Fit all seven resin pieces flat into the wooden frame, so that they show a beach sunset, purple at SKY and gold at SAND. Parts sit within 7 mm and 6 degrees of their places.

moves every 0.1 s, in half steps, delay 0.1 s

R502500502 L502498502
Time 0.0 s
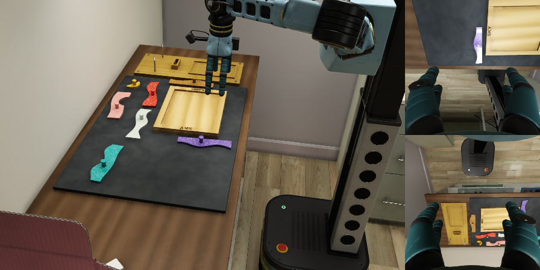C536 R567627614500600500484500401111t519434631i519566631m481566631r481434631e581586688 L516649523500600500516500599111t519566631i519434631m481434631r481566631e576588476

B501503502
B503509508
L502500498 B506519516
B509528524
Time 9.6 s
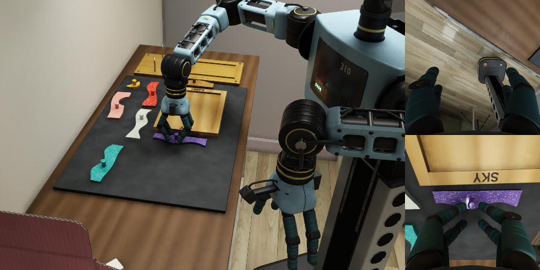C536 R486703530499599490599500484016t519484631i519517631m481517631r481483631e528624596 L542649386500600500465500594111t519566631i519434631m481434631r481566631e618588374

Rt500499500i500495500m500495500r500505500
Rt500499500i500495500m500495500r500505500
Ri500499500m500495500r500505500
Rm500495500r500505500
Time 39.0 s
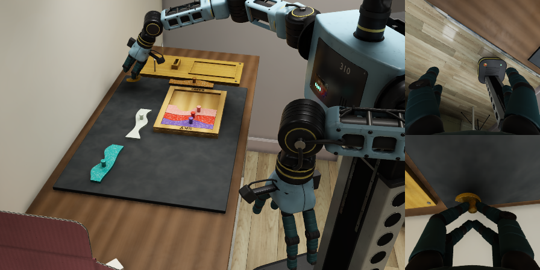C536 R442692617459590515466500406006t519489631i519512631m481506630r481495630e540622605 L542648386500600500465500594111t519566631i519434631m481434631r481566631e618588374

R620468400500560502500
R636482385500568502500
R647492377500574500500
R651498375502576500500
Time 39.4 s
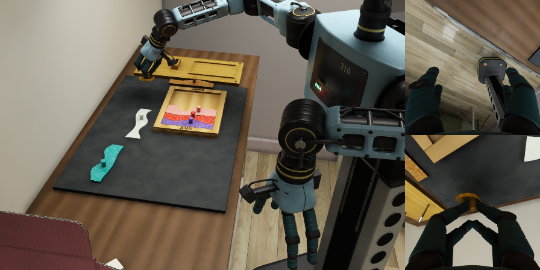C536 R460687602464589527439500421006t519489631i519512631m481506630r481495630e551620610 L542648386500600500465500594111t519566631i519434631m481434631r481566631e618588374

R645500381502574500500
R634504391502568500500
R610512412500554500500
R581524436500540498500
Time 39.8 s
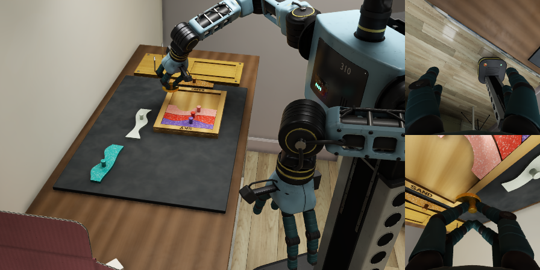C536 R482687584476589540414500449006t519489631i519512631m481506630r481495630e551620610 L542649386500600500465500594111t519566631i519434631m481434631r481566631e618588374

R551534461500524498500
R528538479
R512532492
R506522498
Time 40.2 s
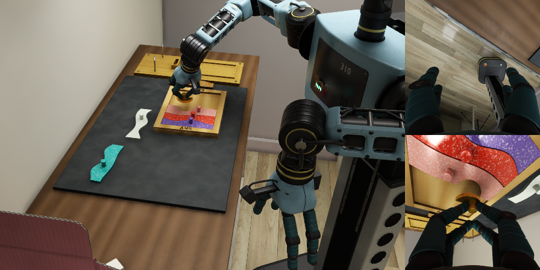C536 R490692578482589543408500461006t519489631i519512631m481506630r481495630e548621609 L542649386500600500465500594111t519566631i519434631m481434631r481566631e618588374

R504512500
hold
hold
hold
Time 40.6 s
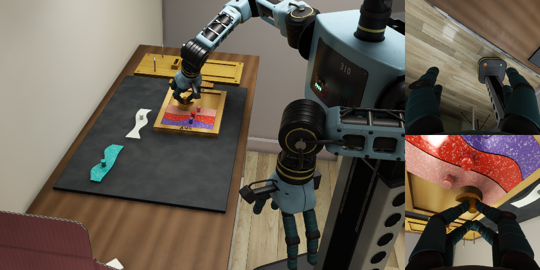C536 R490694578483589543408500462006t519489631i519512631m481506630r481495630e548621609 L542648386500600500465500594111t519566631i519434631m481434631r481566631e618588374

hold
hold
R502500500
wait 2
R502508498508502506500
R504516496514502512500
R504520496514502512500
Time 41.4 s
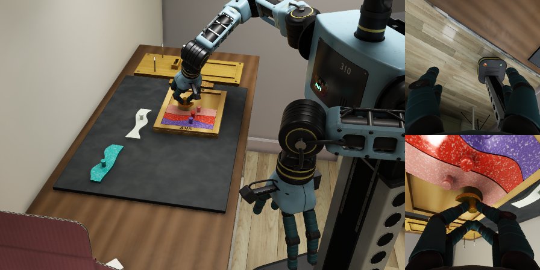C536 R490696578481587545407499462006t519489631i519512631m481506630r481495630e547622608 L542648386500600500465500594111t519566631i519434631m481434631r481566631e618588374

R502520496
R502516498
R502514498
R502510496
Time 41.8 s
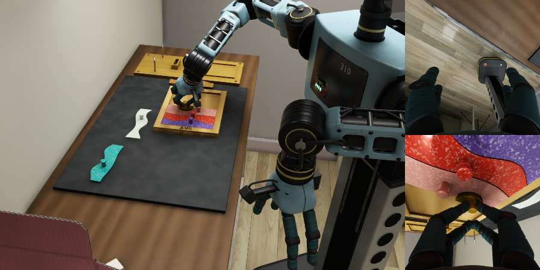C536 R490698577478585549407498463006t519489631i519512631m481506630r481495630e545623607 L542649386500600500465500594111t519566631i519434631m481434631r481566631e618588374

R502508494
hold
R502502496
hold
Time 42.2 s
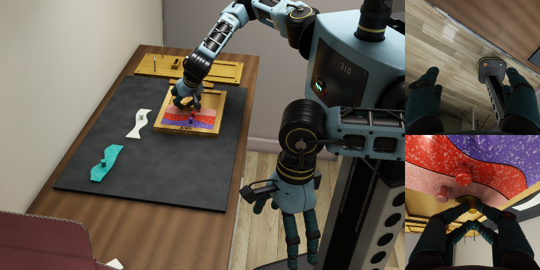C536 R490699576478585549407497463006t518489630i519512631m481506630r481495630e544623607 L542648386500600500465500594111t519566631i519434631m481434631r481566631e618588374

hold
Rt500506498i500490496m500493497r500507497
R502500498t501500500i500499500m500501500r500501500
Rt500498500i500502500m500502500r500498500
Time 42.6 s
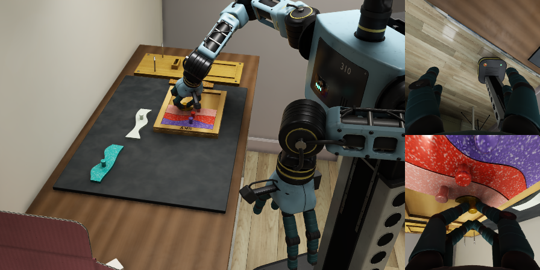C536 R490699576478585549407497463007t518488631i519512632m481506630r481494630e544623607 L542649386500600500465500594111t519566631i519434631m481434631r481566631e618588374

R502498498t500496500i500504500m500504500r500496500
R502494500t500489500i500510499m500512500r500487500
R502486500t500485500i500512499m500515501r500485501
R500470500t500491501i500508500r500487501
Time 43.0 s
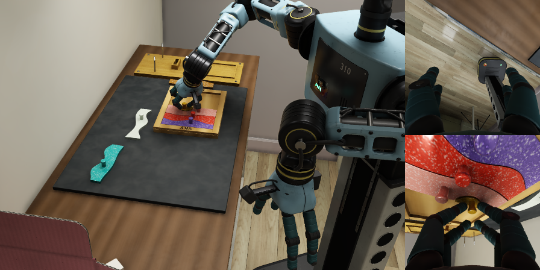C536 R490699576478585548407498463026t518478631i519520631m481516630r481484630e544623607 L542649386500600500465500594111t519566631i519434631m481434631r481566631e618588374

R496456494500498500500t500497500i500504500m500508501r500492501
R484454478500492498500t500501500m500504500
R467458455500484498500
R442474423498472498500
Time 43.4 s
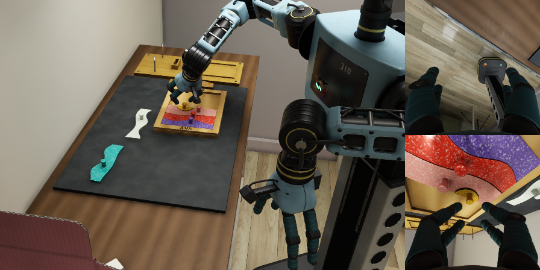C536 R488692573477585548409498460032t518475631i519524631m481524631r481477631e543623607 L542648386500600500465500594111t519566631i519434631m481434631r481566631e618588374

R418486394496460498500r500499500
R401494370496452498500
R393496356496446496500e400520414
R389498350496444496500
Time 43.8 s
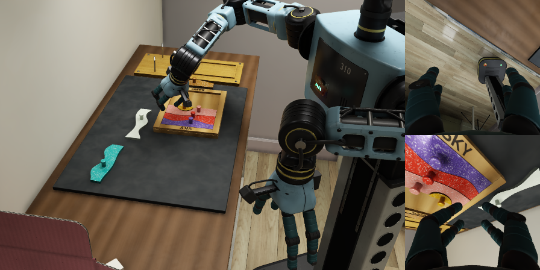C536 R474691555469586540420499440032t518475631i519524631m481524631r481476631e530626597 L542649386500600500465500594111t519566631i519434631m481434631r481566631e618588374

R387498348496442496500
R387498346496442496500
R385498346496442496500
R387498346496442496500
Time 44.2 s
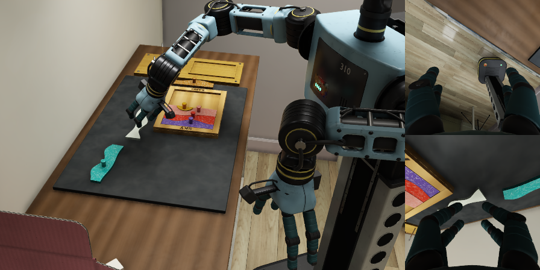C536 R455691531462588528442501419032t518475631i519524631m481524631r481476631e516629580 L542649386500600500465500594111t519566631i519434631m481434631r481566631e618588374

R389498348496442496500e445506367
R399498360496448498500e457504369
R411500378496454500500e469502377
R434508409496466500500
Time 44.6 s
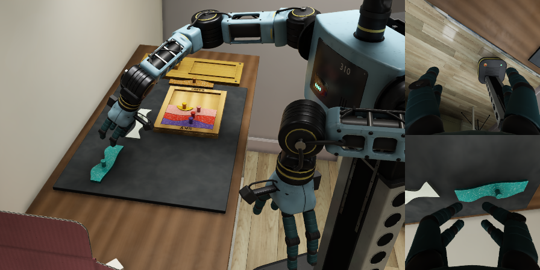C536 R439691508459590516467501406032t518475631i519524631m481524631r481476631e508630560 L542649386500600500465500594111t519566631i519434631m481434631r481566631e618588374

R455516439498476500500
R477526470498486502500
R490532488
R498530498
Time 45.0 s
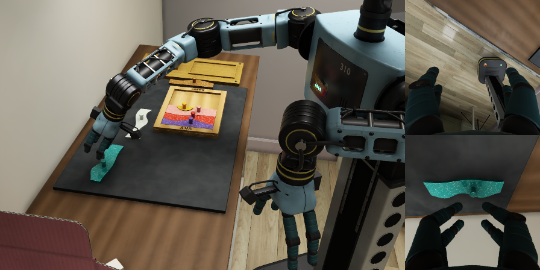C536 R433694500458590510477500403032t518475631i519524631m481524631r481476631e507631551 L542649386500600500465500594111t519566631i519434631m481434631r481566631e618589374

R500522502
hold
hold
hold
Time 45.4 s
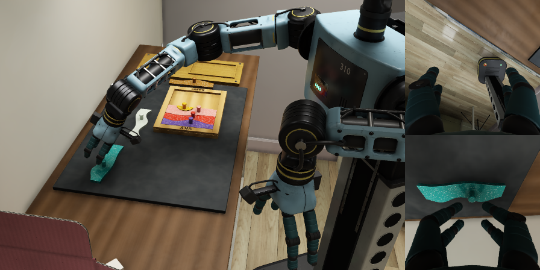C536 R433697500457590510477500403032t518475631i519524631m481524631r481476631e508633550 L542649386500600500465500594111t519566631i519434631m481434631r481566631e618589374

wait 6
R504510504t500505500i500495500m500495500r500506500
R504522504
R502530504t500505500i500495500r500506500
R502530502t500505500i500495500m500496500r500506500
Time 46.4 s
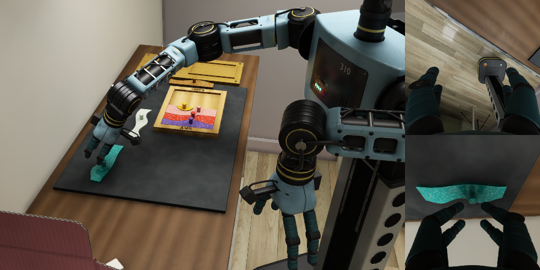C536 R433699500457590510477500403025t518480631i519521631m481520631r481480631e508634550 L542649386500600500465500594111t519566631i519434631m481434631r481566631e618589374

R502522502t500505500i500495500m500496500r500506500
R502514500t500505500i500495500m500496500r500506500
Rt500505500i500495500m500496500r500506500
R502502502t500505500i500495500m500496500r500506500
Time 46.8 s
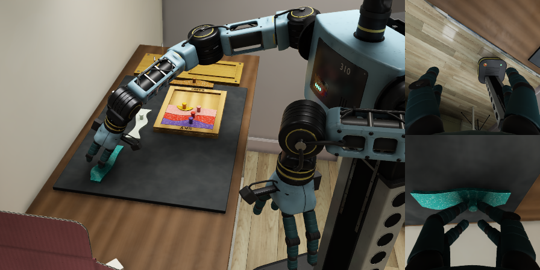C536 R433703500457590510477500403014t518485631i519515631m481516631r481487631e508635549 L542649386500600500465500594111t519566631i519434631m481434631r481566631e618589374

Rt500505500i500494500m500496500r500506500
R502500502t500499500i500499500m500496500r500506500
Ri500500499m500496500
Rm500496500
